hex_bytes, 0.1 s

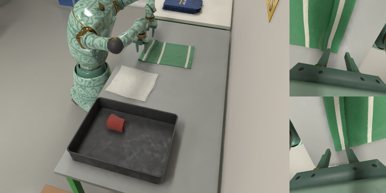R -15 991 1397, 0 100 1, 97 0 -25, 46. L 43 990 1607, -1 100 0, -97 -1 25, 46. Base. Camera 1063, 1 72 69, 100 -1 0

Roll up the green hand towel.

7FE7F881B7F07F68009438007FC81D80D7FC800947800800800
